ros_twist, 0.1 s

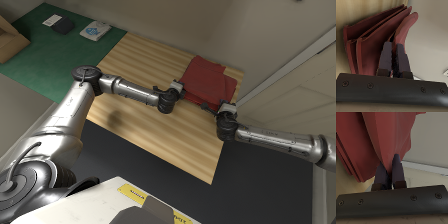R 545 -121 83, 89 11 -44, 44 6 90, 6. L 553 110 84, 90 -3 -44, 44 -2 90, 7. Base. Head 25 69. Camera 211 24 583, 33 15 -93, 42 -91 0

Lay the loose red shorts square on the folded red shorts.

right_twist: {linear: {x: -0.009, y: 0.000, z: -0.010}, angular: {x: 0.00, y: 0.00, z: 0.00}}
right_gripper: {position: 0.004}
left_twist: {linear: {x: -0.005, y: 0.001, z: -0.012}, angular: {x: -0.02, y: -0.06, z: 0.00}}
left_gripper: {position: 0.005}
cmd_vel: {linear: {x: 0.000, y: 0.000}, angular: {z: 0.00}}
head: {pan: 0.00, tilt: 0.00}
